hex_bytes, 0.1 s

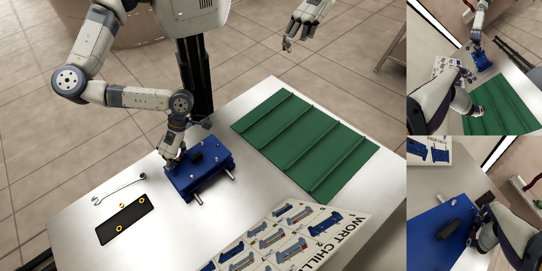R -159 661 359, 0 100 0, -55 0 -84, 12, tips 18 28 107, 18 64 108, 6 45 63, -10 42 56, -22 42 51. L 246 398 609, 0 100 0, 78 0 63, 70, tips 15 -5 125, 24 -89 125, 6 -89 125, -10 -40 66, -22 -40 59. Base. Camera 745, -9 82 57, 99 10 0

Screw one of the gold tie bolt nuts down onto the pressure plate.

8068067FD7F580254AD7380080080080080080080080080F8008008007FF80D7F680080080080080080044A800800800800800800800800800800800800800800800800800800
